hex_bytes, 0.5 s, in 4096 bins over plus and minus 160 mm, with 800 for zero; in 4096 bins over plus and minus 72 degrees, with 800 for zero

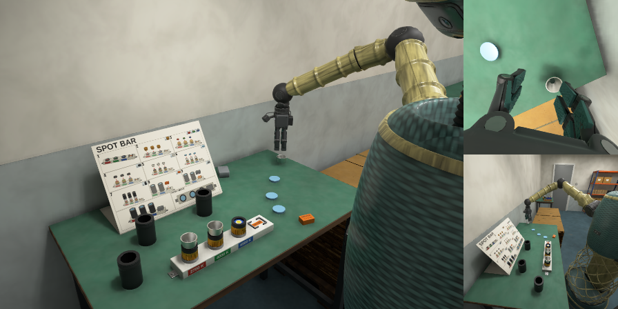R 215 586 1419, 0 100 0, 11 0 99, 66. Base. Camera 1496, 0 41 91, 100 0 0

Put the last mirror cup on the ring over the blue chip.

749A1C9B480380180069C800800800
